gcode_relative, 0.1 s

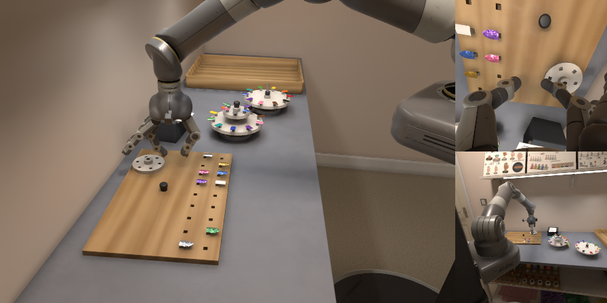R 631 395 78, 0 0 -100, 66 75 0, 36, tips 0 -31 176, 30 124 157, 0 28 178, -30 123 158. Base. Camera -113 880 580, 63 -59 -50, -67 -74 2

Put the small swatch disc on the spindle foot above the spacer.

G91 G1 X5.9 Y5.1 Z0.0 A0.0 B0.0 C7.5 S35.7
